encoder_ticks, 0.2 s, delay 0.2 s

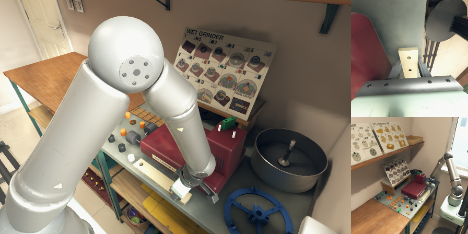R joints 35 32 9 129 27 31 -141, 390 -99 857, 2 34 -94, -100 0 -2, 43. Torso joints 537. Base. Camera 62 -350 1494, 62 50 -60, 63 -78 0
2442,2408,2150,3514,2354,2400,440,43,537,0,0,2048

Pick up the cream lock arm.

2438,2375,2145,3515,2344,2431,457,33,537,0,0,2048
